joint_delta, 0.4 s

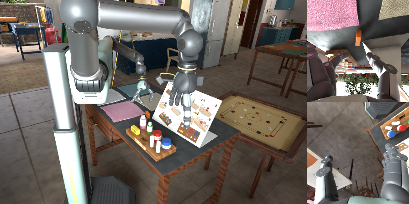R joints -2 138 10 109 -76 47 31, 410 -434 1220, 0 0 -100, 0 100 0, 126, tips 0 -75 145, 23 74 147, 0 74 147, -23 74 147. L joints 81 94 -102 134 -48 5 -38, 348 271 912, 15 -51 -85, 96 27 1, 42, tips 0 31 145, 23 -102 130, 0 -29 147, -23 -102 130. Torso joints 753. Base. Camera 230 -1044 1565, 11 89 -45, 99 -11 4

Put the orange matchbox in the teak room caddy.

L453484461443583530418501t500500500i500500500m500500500r500499499 B500500500
